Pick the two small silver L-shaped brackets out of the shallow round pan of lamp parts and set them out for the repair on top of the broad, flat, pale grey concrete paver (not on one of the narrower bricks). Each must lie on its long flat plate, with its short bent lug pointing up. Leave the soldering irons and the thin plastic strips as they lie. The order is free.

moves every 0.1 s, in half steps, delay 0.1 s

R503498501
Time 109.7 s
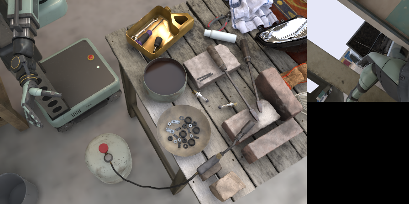C567 R406739342590496456456496410096t515488623i521606624m504606625r487607622e371742414

Rm500498500
R501498502i498500500m500481499r500489501
R501498502i496500500m500456485r500458494
Ri495500500m502446462r502437467
Rm502461457r503451448
Ri498500500m502484470r502480459
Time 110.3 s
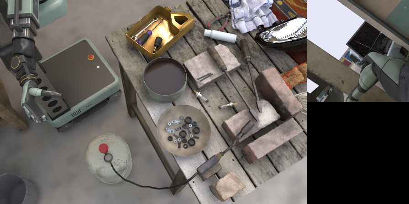C567 R406739342590496456456496410080t515488623i517606624m504560608r488560612e371742414

Rr501497481
Rm500499494r500499493
Ri500499500m500500496r500500495
R509500501499498503500t500503501i500496501m500500497r500501496
R518500503498496507500t500507501i500493501
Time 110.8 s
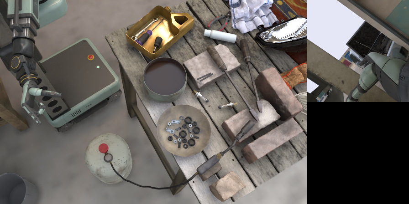C567 R406739342590496456456496410072t515488623i515605624m506544576r490539568e371742414

R534504502497492511500t500510501i500492501
R551506503495488518500t500511500i500491500
R570508501493484525500t500510500i500490500
R580510502489482533500t500510500i500490500
R587512502489480537500t500510500i500490500
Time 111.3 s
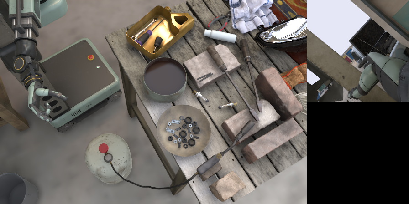C567 R414741342592504462462490408051t515502624i515591625m506544574r490540566e374742412

R587514502487478540500t500511500i500490500
R582514501486478542500t500511500i500489500
R580514502486478542500t500510500i500489500
R576514503484480541500t500509500i500489500
R576514503485480540500t500509500i500489500
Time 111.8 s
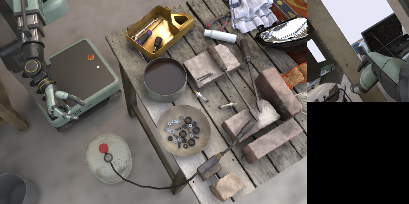C567 R432745343592528474482472406026t515518624i516574625m506544574r490540566e384739405

R574512502484480541500t500509500i500491500
R572512502484480541500t500509500i500496500
R570514503484480541500t500504500i500497500
R570514503484482541500t500499500i500499500
R571514505483482539500t500504499i500493499m500500499r500500499
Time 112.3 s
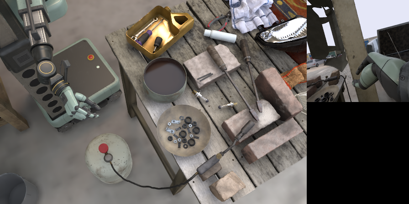C567 R448749343583553483507459409008t515530625i516563625m506544574r490540566e394735400

R571516505483482539500t500502500i500499500m501500500r500499500
R568516504481482540500t500504499i500497499m501500500r500499500
R570516503482482541500t500500501i500503500m500500501r500500501
R569518506482482541500
R571520505481482540500t500499500
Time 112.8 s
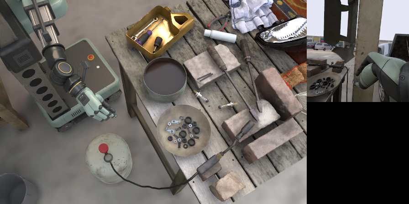C567 R462754343566574484532454417003t515533624i516559625m507544574r490540566e408731395

R569520506481482540500
R571522505481482540500
R571522507481484540500
R571524507479484540500
R573526506479484540500
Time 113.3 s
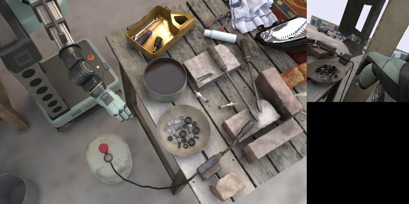C567 R475759344545587481554456428006t515532624i516561625m506544575r490540567e424728393

R573528506479484540500
R576532508481484540500
R576534508479484540500
R578538509479484540500
R578542509479484538500
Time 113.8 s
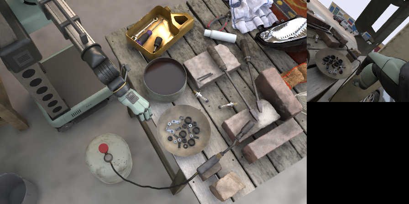C567 R491767344518593470576467444006t515532624i516561625m506544575r490540567e444728393

R576544509480484538500
R574546508482484535500
R565544507484486530500
R556542505487490525500
R544534505489492518500
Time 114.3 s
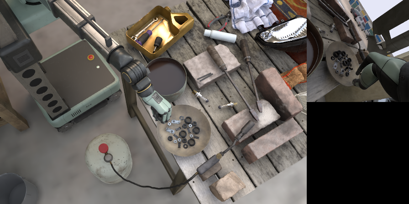C567 R505776345498591458588481456006t515532624i516561625m506544575r490540567e465734394

R531524505492494513500
R518514505496496508500
R509506503
R504502501501500502500
hold
